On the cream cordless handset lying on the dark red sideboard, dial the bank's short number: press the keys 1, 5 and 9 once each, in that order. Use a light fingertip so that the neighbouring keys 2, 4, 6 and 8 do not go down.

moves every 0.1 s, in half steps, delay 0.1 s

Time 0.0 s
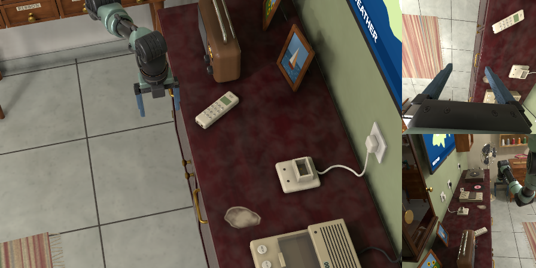C556 R464859502500600500598500521080e428821563

hold
R508510505496492496500
R521524516489480489500
R532540529485472485500
R541552539483468483500
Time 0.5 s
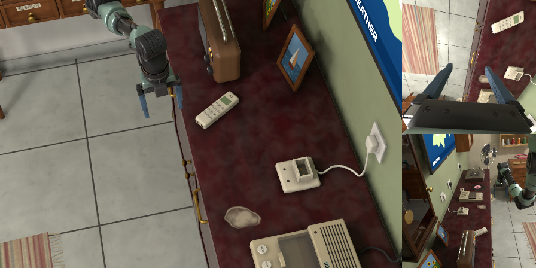C556 R467863505506600495595496531080e427823567

R544556543481468484500
R546558544481470484500
R544558547483470483500
R544560549483470483500
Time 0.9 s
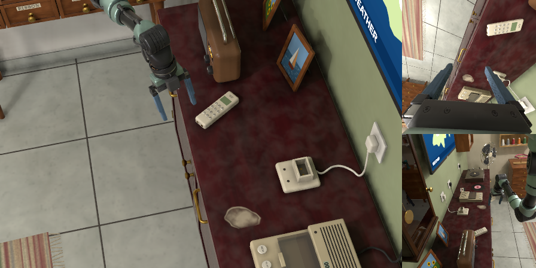C556 R477876514521597484584491553080e425830584

R542560547483470483500
R540560547483470485500
R538560549483470485500
R538560549483470483500
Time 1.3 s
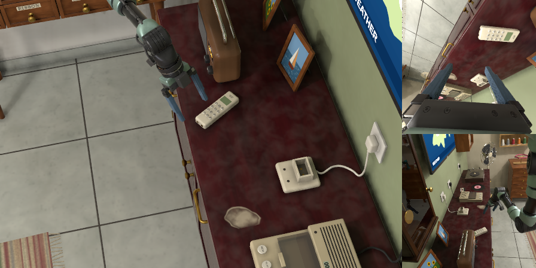C556 R486889525536591479568490573080e424832601

R536562547483470483500
R534562547483470483500
R530560544483468483500
R525554538483468483500
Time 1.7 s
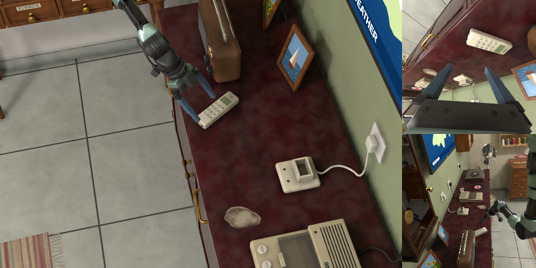C556 R494903536552582478548493587080e422831611

R518542529485472485500
R514530521487476487500
R507518511489484491500
hold
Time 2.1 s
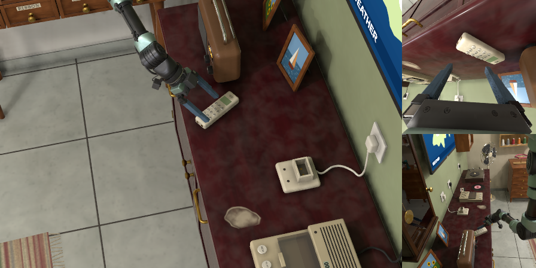C556 R498911541565574481529499596080e421831611

hold
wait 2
R502500500
hold
R500500500
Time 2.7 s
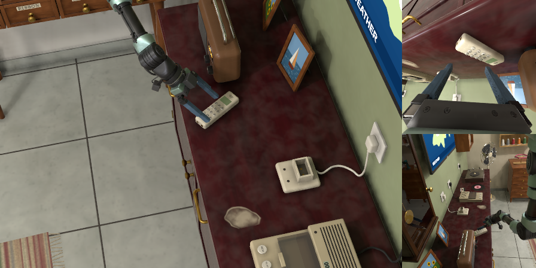C556 R498912542566573481528500596080e421831611

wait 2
R500502500
R502510504
R502520506
R502524504
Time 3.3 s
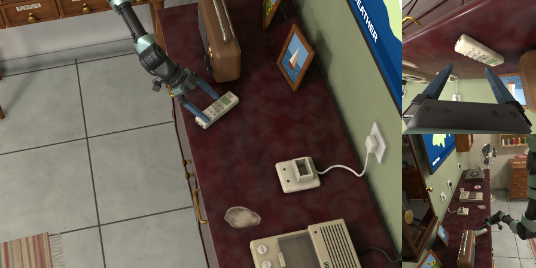C556 R498913542566573481528500596080e421831611

R502524502
R502520502
R500518500
R500514498
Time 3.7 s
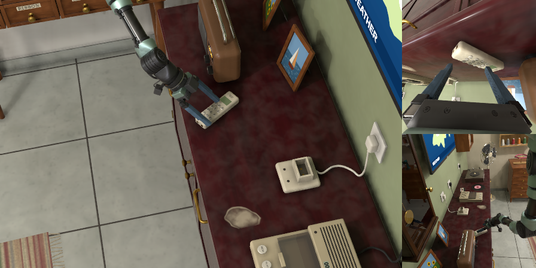C556 R499918543566573481528500596080e422832608

R500512500
R500508502
R498506502
hold
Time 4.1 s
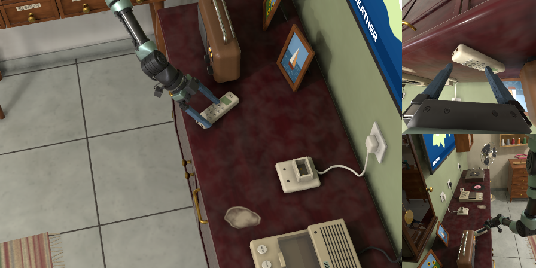C556 R499920542566573481528500596080e422832607

hold
R498496502
R498488500
R499486492
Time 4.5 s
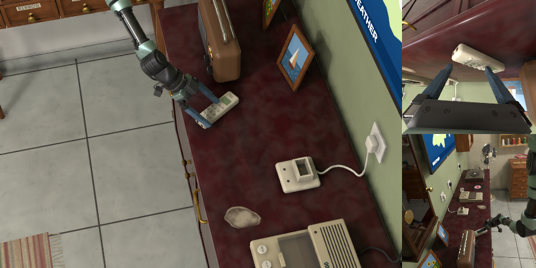C556 R499919542566573481528500596080e422832607

R499486482
R496494476
R496502474
R499510482
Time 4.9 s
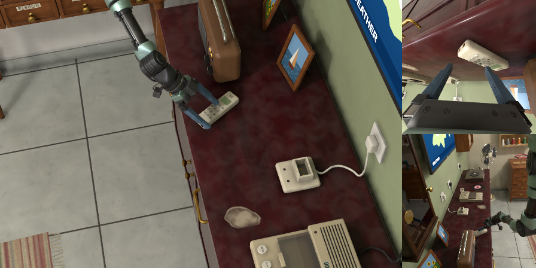C556 R498917539566573481528500596080e422832606

R500514494
R500514502
R500512500
R500508500
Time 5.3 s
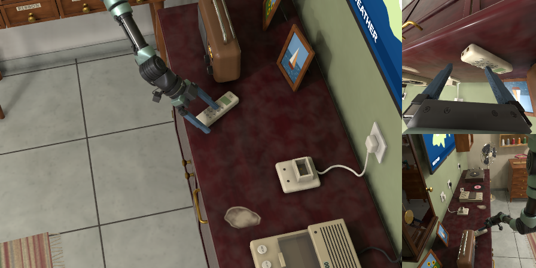C556 R498919537566573481528500596080e423832603

hold
hold
R498498502
R498488500
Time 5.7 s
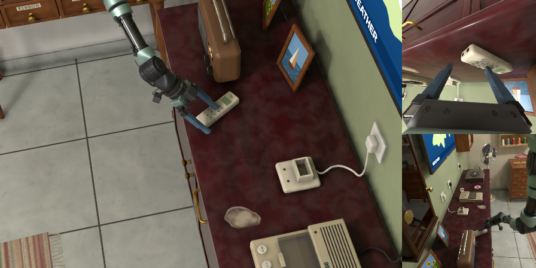C556 R498920537566573481528499596080e423832602

R497484492
R499486482
R498494474
R498502474
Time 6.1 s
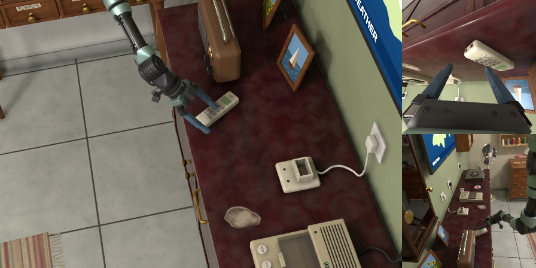C556 R498917535566573481528500596080e423832603

R497510484
R498514494
R500514500
R500512500
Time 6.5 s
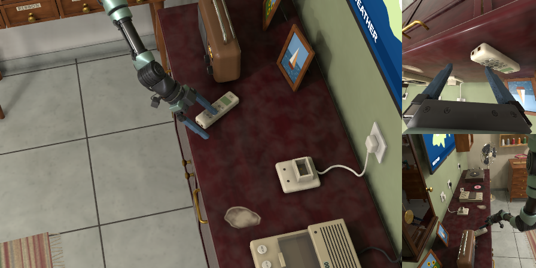C556 R497919532566573481528500596080e423832599

R500508500
hold
hold
R500498502
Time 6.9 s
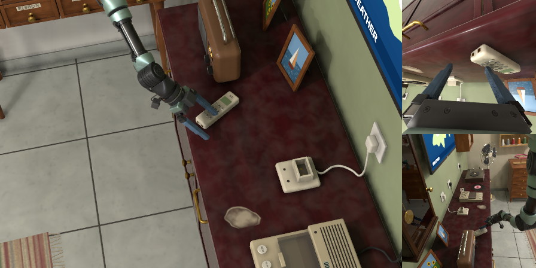C556 R497920531566573481528500596080e423832598

R500486502
R498468502
R496448500
R490426503
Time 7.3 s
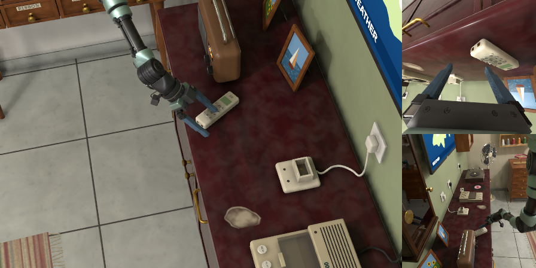C556 R497914532566573481528500596080e423832601

R482410503
R476406506
R473410508
R475426508
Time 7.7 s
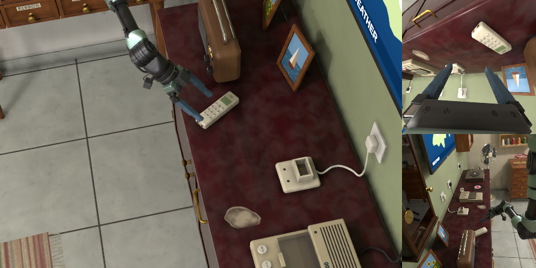C556 R493895533565573480528500596080e421831611

R480446506
R490472503
R496492500
hold
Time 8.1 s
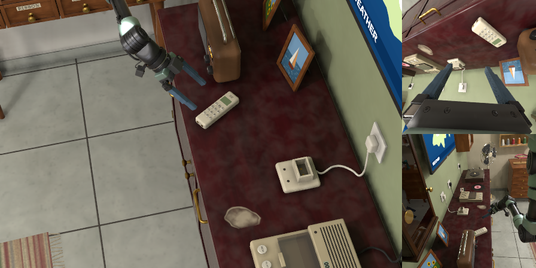C556 R489885534565573481528500596080e420831616

hold
hold
hold
hold
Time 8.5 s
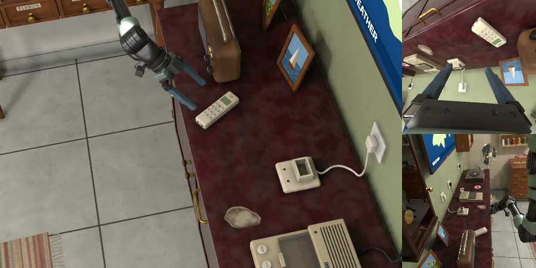C556 R489885534566573481528500596080e420831616

hold
hold
hold
hold
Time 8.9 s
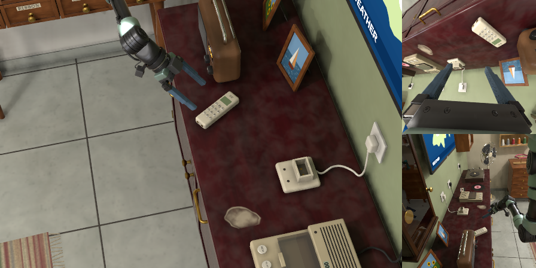C556 R489885534566573481528500596080e420831616

done
